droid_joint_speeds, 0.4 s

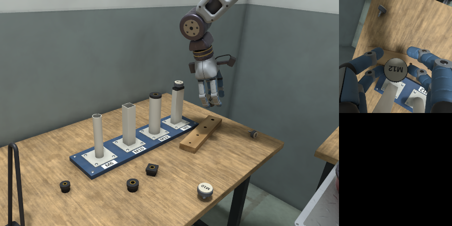R joints -6 28 108 -20 58 -97, 775 -24 915, -18 -30 -94, -44 87 -20, 38, tips 18 -27 147, 18 27 146, -18 29 147, -18 -29 147. Torso joints 357. Base. Camera 318 695 1261, 60 -67 -44, -72 -69 6

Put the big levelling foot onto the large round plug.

[-0.35, 0.53, -1.05, -0.29, 1.16, -0.68, 0.70, 0.000, 0.000, 0.000, 0.000, 0.000, 0.000, 0.000, -0.003, 0.000, 0.000, 0.003, -0.003, 0.000, 0.000, 0.000, 0.000]
